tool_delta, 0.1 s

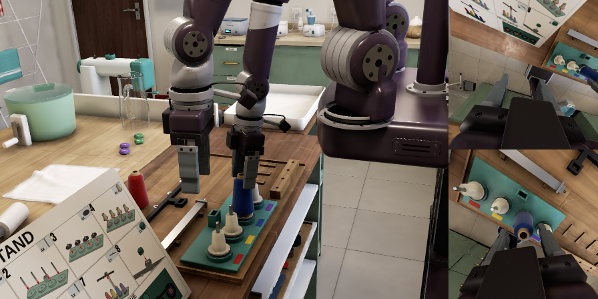R 23 511 1073, -12 99 -5, -35 0 94, 62. L -62 349 743, -1 100 0, 20 0 98, 62. Base. Camera 650, -2 38 93, 100 4 0

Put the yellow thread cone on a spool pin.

R501504469500499501500 L542531500500502502500 B500500500
